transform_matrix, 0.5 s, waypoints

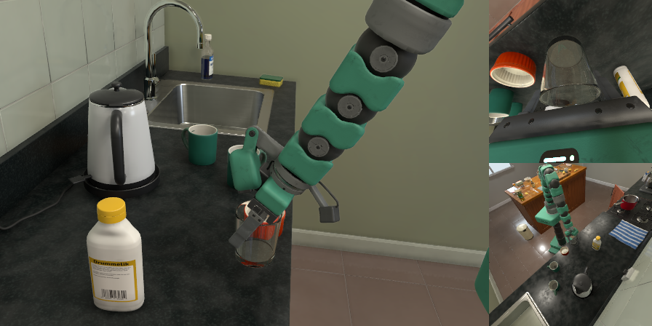R 466 -325 93, 40 -28 -87, 57 82 0, 76. Camera 633 259 512, -23 -87 -44, -97 22 6
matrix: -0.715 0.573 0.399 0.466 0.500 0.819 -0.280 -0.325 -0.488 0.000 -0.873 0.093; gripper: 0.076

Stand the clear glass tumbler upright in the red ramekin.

matrix: -0.715 0.574 0.399 0.466 0.501 0.819 -0.279 -0.325 -0.487 0.000 -0.873 0.127; gripper: 0.070
